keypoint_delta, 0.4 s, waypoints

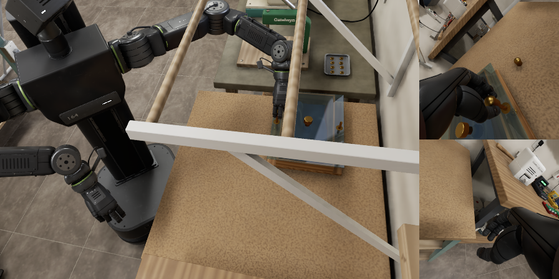R -353 789 370, 1 100 0, 67 0 -75, 20, tips 13 23 105, 20 56 105, 6 55 105, -8 34 55, -18 33 50. L 128 835 723, 0 100 0, 14 0 99, 12, tips 13 -27 105, 20 -51 105, 5 -51 105, -9 -36 47, -18 -35 43. Base. Camera 937, -10 79 60, 99 12 0

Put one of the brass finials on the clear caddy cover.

R499500501499501501505500494t499499500m500500500r500500500l500500500 L500512501499501487502501511t500491497i499505498m500504498r500500500l500500500 B500500500
